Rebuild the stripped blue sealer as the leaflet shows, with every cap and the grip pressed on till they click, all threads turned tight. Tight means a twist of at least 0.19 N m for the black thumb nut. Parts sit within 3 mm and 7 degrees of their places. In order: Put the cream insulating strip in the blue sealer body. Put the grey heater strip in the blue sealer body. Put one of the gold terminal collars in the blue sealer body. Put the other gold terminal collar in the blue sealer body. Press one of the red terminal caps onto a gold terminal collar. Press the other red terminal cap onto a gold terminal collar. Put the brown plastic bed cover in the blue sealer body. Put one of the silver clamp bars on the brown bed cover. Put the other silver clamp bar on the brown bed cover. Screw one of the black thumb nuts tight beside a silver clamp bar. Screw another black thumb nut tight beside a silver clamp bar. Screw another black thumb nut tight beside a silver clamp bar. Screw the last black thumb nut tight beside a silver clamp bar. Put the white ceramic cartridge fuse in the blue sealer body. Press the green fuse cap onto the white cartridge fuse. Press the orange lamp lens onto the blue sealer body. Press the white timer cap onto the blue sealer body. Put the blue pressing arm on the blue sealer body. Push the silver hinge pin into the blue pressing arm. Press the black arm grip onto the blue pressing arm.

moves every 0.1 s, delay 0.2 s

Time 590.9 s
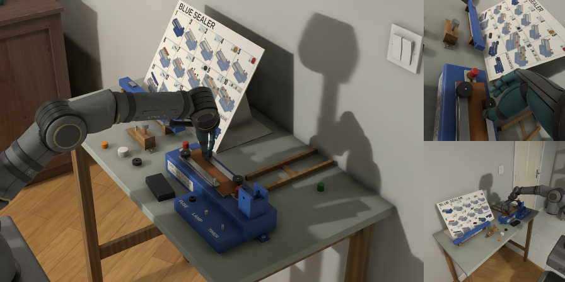C532 R495734606500600500520500598030t509515605i518558605m503558605e425677542

R541501498t500501500
R526501513t499500500
R491500521
R463500519
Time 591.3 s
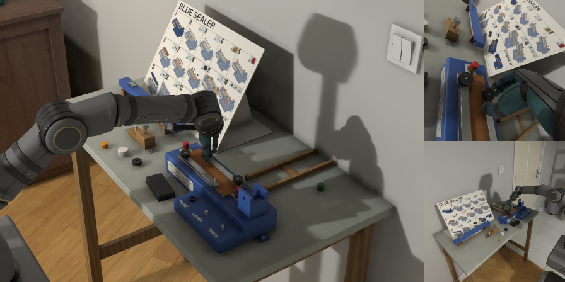C532 R501734601500600500519500598027t514520605i518562606m504560606e429681541

R460499500e468460493
R472499485t507504500e476470489
R509499477t505506499
R537500480t501502500
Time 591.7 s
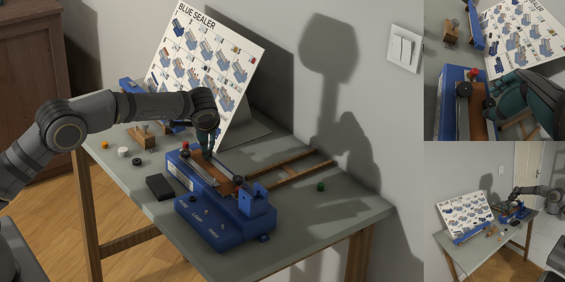C532 R495735606500600500520500598030t509515605i518558605m503558605e425677542

R541501498
R526502513
R491500522
R463499519
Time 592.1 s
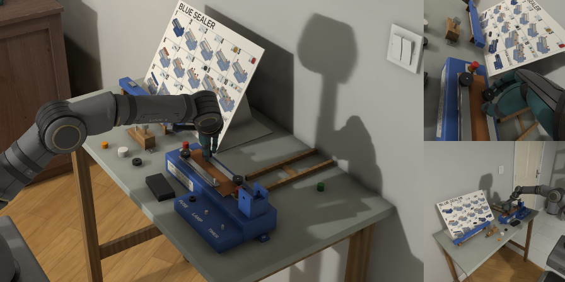C532 R501734601500600500519500598027t513520605i518562606m504560606e429681541

R460499500
R473499484t507504500
R509500477t506506499
R537500481t502502500
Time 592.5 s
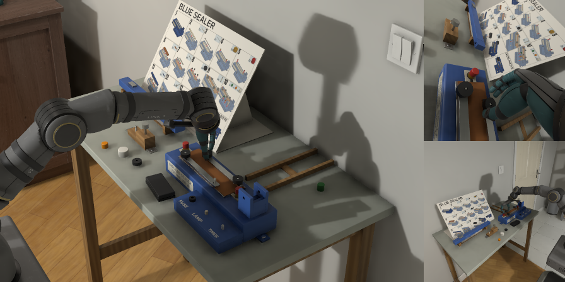C532 R495735605500600500520500598030t509515605i518558605m503558605e425677542

R541501499t500500499
R526501513t499499500
R491500521
R463499518
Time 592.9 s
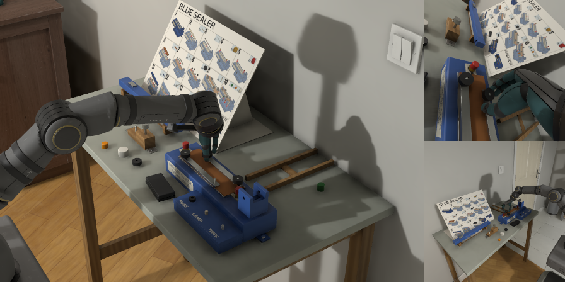C532 R503735601500600500520500598026t513520604i518560606m504559606e431684543

R460499500
R473499485t506505500
R509500477t504506500
R537500481t501502500
